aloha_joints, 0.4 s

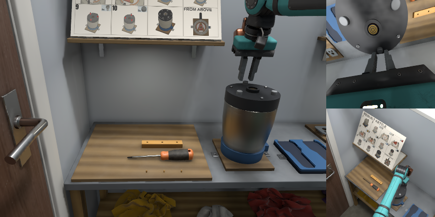R joints -34 -12 104 -3 78 18, 489 270 253, 17 5 -98, -28 96 0, 22. Base. Camera -269 351 451, 89 22 -41, 25 -97 3
[-0.587, -0.214, 1.823, -0.055, 1.366, 0.313, 0.20, 0.000, 0.000, 0.000]

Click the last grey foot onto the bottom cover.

[-0.586, -0.209, 1.819, -0.055, 1.365, 0.312, 0.20, 0.000, 0.000, 0.000]
